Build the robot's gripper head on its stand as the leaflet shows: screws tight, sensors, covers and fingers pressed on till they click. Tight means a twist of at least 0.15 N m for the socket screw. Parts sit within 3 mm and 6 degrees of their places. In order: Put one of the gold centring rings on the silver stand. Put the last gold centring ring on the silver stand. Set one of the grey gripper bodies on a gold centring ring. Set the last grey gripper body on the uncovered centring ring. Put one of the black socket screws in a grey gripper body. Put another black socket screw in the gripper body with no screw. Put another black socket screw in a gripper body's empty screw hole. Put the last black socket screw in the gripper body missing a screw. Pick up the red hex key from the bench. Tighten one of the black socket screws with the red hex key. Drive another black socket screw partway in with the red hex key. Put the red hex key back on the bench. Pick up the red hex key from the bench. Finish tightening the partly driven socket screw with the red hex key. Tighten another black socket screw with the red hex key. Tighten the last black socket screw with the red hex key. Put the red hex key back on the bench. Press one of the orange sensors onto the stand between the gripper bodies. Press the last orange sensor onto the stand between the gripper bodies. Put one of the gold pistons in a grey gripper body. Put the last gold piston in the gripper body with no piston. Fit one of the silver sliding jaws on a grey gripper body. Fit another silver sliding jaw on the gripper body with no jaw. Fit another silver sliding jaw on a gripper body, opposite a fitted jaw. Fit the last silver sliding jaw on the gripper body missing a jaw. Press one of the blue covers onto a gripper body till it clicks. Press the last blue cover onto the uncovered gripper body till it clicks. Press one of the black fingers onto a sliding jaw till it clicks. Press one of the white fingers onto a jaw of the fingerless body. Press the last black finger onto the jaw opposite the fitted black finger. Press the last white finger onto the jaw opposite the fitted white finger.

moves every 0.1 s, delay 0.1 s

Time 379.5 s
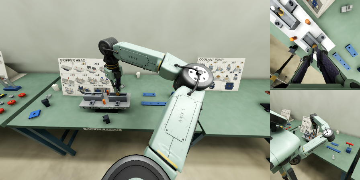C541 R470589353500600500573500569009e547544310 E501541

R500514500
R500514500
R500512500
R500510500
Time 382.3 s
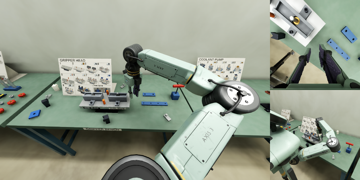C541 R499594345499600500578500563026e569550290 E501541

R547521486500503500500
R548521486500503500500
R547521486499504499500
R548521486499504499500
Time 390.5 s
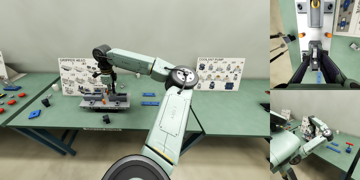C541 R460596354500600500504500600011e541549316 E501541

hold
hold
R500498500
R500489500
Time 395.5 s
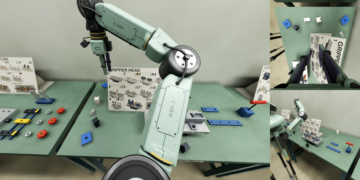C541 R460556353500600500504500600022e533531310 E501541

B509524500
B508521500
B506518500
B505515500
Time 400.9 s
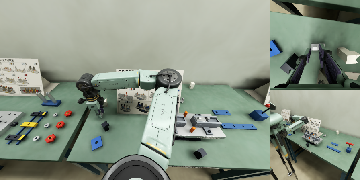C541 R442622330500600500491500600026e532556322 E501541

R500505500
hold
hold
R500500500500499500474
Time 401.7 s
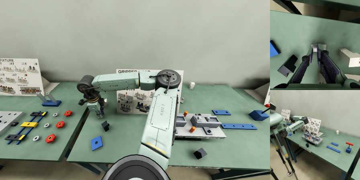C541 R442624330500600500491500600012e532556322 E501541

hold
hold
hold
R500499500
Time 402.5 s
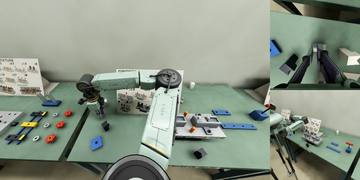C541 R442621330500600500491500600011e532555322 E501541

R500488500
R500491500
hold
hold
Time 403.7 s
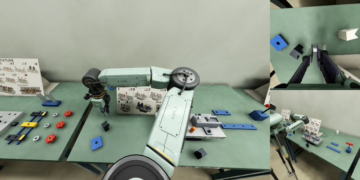C541 R457612326500600501517499599011e547549312 E501541

R536487492499519500500
R537487492499520500500
R537487492499519500500
R536487492500518500500
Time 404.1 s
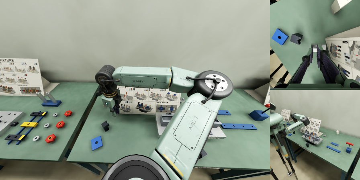C541 R473606323499600500544500590011e561546298 E501541

R536488492500518500500
R537488491500519499500
R537487492500519499500
R537487492500519500500
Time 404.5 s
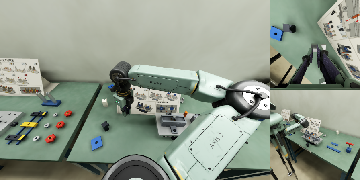C541 R487602319499600501565500576011e570544286 E501541

R536488492500518500500
R536488492500519500500
R536487492500519500500
R537487492499518500500
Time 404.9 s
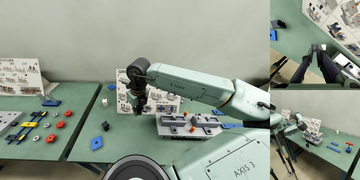C541 R505596315499600502586500551011e580544262 E501541

R536488492500518500500
R536488492500519499500
R537487492500519499500
R537488492500519500500
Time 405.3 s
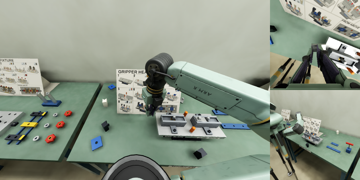C541 R521590312499600502597500526011e582544245 E501541

R536489492500518500500
R532491493500516499500
R526495494500513499500
R517498496500509499500
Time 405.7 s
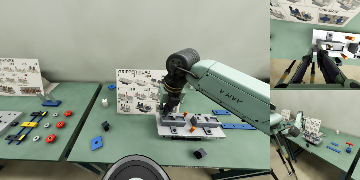C541 R533587309500600503600500504011e582545234 E501541

R511499498500506500500
hold
R501500500
hold
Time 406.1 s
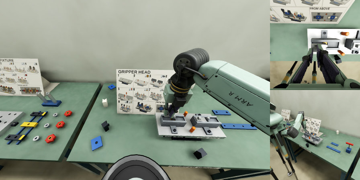C541 R538587308500600503600500496011e582545230 E501541

hold
R500503500498500500500
R500506500497500500500
R500507500
R500507500499500500500
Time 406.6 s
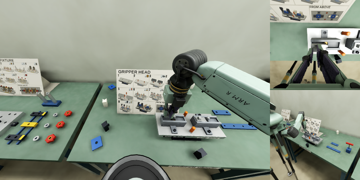C541 R538588308500600500600500496011e582545231 E501541

R500508500
R500509500
R500509500
R500509500
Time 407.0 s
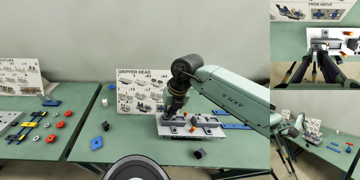C541 R538592308500600499600500497011e583547231 E501541

R500509500
R500510500
hold
R500501500
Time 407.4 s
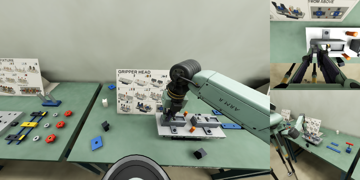C541 R538596308500600499600500496011e583548231 E501541

hold
hold
R500501500500500500511
hold
hold
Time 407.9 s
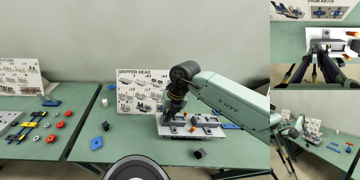C541 R538596308500600499600500496014e583548231 E501541

hold
hold
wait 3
R500494500
R500486501500500500504
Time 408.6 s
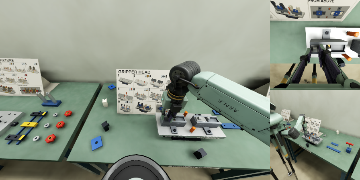C541 R538596308500600499600500496022e583548231 E501541

R496477504500499500500
R491470509500498500500
R483469518500497500500
R475471525500495500500e495488545
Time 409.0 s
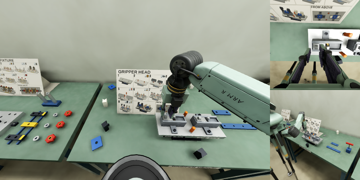C541 R535585311500600500600500498026e581541238 E501541

R469475531500494500500e495495556
R465478535500493500500e490492559
R464480535500493500500e485492558
R464479536500494500500e481494557
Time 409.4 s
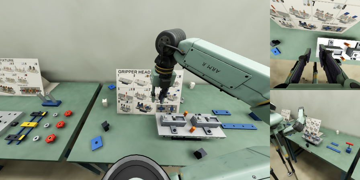C541 R523576322500600499600500506026e579539256 E501541

R465480536501494500500e476491551
R465480535501493500500
R464479535501493500500
R464479536501493500500
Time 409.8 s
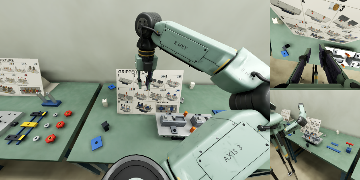C541 R508567338500600499599500516026e569534278 E501541

R464482537501493500500
R464486537501493500500
R463490538501493500500
R461495539501493501500
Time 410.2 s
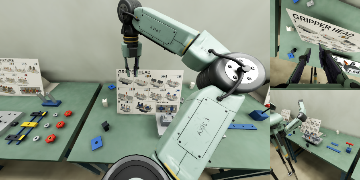C541 R492559354500600499596500526026e552529295 E501541

R462500539501493501500
R463502539502493500500
R462504539502492500500
R463506538501492500500
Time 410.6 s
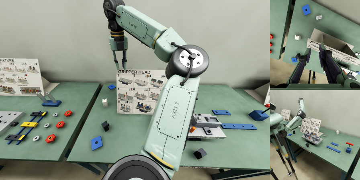C541 R476557370500600499593500536026e533530310 E501541

R466513535501494500500
R469522532502494500500
R474533528502495500500
R478542525501496500500
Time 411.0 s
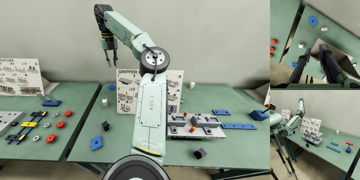C541 R461562385500600499589500546026e512534320 E501541

R480547523501496500500
R482545520501496500500
R489529513
R498511505
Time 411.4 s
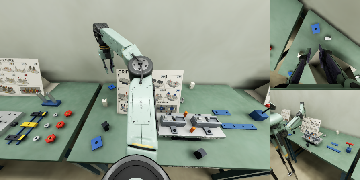C541 R451581394500600499586500551026e502544325 E501541

R502501501
hold
hold
Re501494497
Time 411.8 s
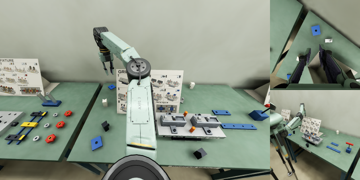C541 R451583396500600499586500551026e502546326 E501541

Re501487495
Re498484493
Re498481492
Re496484492
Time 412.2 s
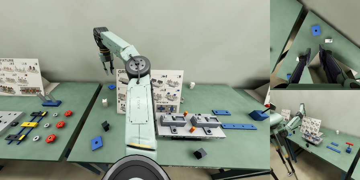C541 R451583396500600499586500552026e502542324 E501541

Re496485492
hold
hold
hold
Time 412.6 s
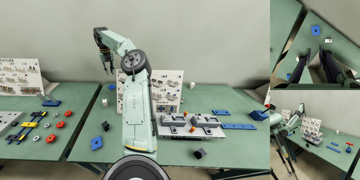C541 R451583396500600500586500551026e500536322 E501541

hold
hold
R491520508500498500500e493516506
R483539517500497500500e483530513
R481545519500497500500e477532513
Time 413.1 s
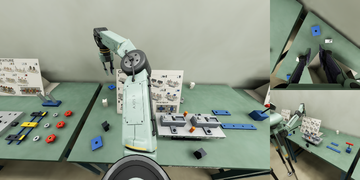C541 R449586397500600500585500552026e499539323 E501541

R485536516501497500500
R490524510
R497514506501499500500
R514507503
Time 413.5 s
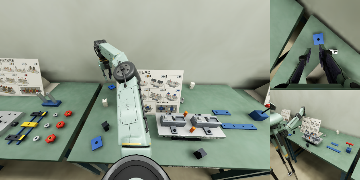C541 R443602404500600500583500556026e490551327 E501541

R531502500
R540499499
R540499498
R540500499
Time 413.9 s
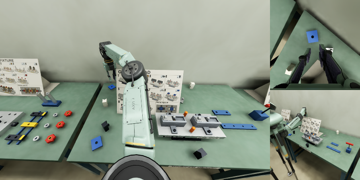C541 R453603404500600501583499556026e501548327 E501541

R539501499
R535509502
R530518506
R517524508
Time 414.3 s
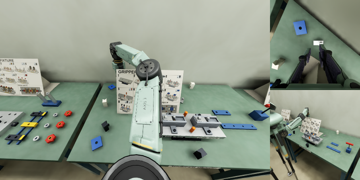C541 R470605404500600501583500556026e514547325 E501541

R506523508
R500513504
hold
R500500500500500500500
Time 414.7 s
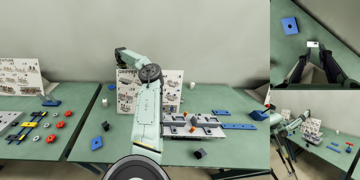C541 R474613406500600500583500556026e516551326 E501541

R500500500
hold
hold
R501501501
R501503501500499500500
